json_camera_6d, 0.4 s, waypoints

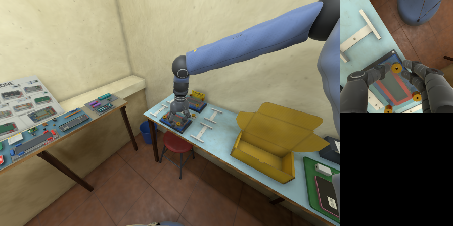R 56 62 723, 1 77 64, -96 19 -21, 28, tips 0 -26 176, 15 25 178, -15 24 178. Base. Camera 580, 0 -76 -64
{"arm": {"position": [0.056, 0.062, 0.723], "rotation": [0.281, 0.615, -0.737, -0.960, 0.185, -0.211], "gripper": 0.028, "thumb": [0.000, -0.026, 0.176], "index": [0.015, 0.025, 0.178], "middle": [-0.015, 0.024, 0.178]}, "base": [0.000, 0.000, 0.000]}

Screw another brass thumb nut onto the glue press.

{"arm": {"position": [0.055, 0.061, 0.724], "rotation": [0.884, 0.296, -0.363, -0.468, 0.571, -0.674], "gripper": 0.027, "thumb": [0.000, -0.026, 0.176], "index": [0.015, 0.025, 0.178], "middle": [-0.015, 0.024, 0.177]}, "base": [0.000, 0.000, 0.000]}
